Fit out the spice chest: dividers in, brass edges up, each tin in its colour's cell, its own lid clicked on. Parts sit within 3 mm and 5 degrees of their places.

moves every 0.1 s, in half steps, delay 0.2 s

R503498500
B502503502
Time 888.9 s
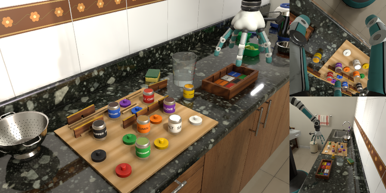C530 R584584467500600500411500454158t500410647i585472647m553573647r447573647l415472647e647457418

B506511508
B511522515
B516533522
B520542528
B524549532
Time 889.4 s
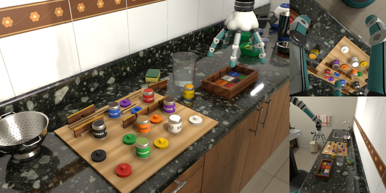C530 R575584464500600500413500451158t500410647i585472647m553573647r447573647l415472647e640457418

B526554536
B527557538
R503498497 B527557538
B526555537
B524551535
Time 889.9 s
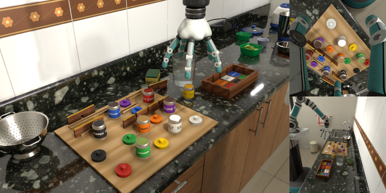C530 R528584444500600500421500439158t500410647i585472647m553573647r447573647l415472647e598457408

B522545531
B518537526
B514528519
B509517512
B504507505
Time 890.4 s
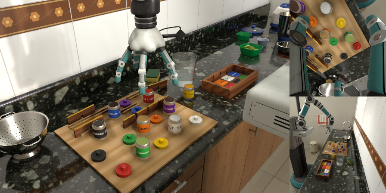C530 R496584425501600500428501430158t500410647i585472647m553573647r447573647l415472647e571457397

hold
hold
hold
hold
hold
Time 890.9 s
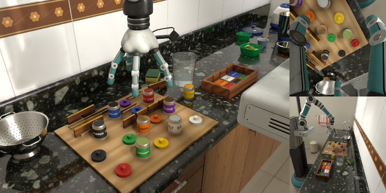C530 R495584424500600500429500430158t500410647i585472647m553573647r447573647l415472647e568457396

hold
hold
hold
Ri502500499l498500499
Ri509497496l491497496
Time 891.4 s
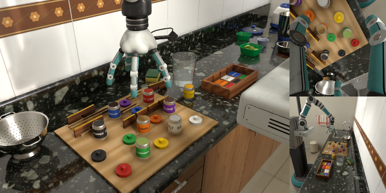C530 R494584424500600500429500430158t500410647i585472647m553573647r447573647l415472647e568457396

Ri513496493l487496493
Ri517494490l483494490
Ri513496492l487496492
Ri512496491l488496491
Ri510497491l490497491
hold
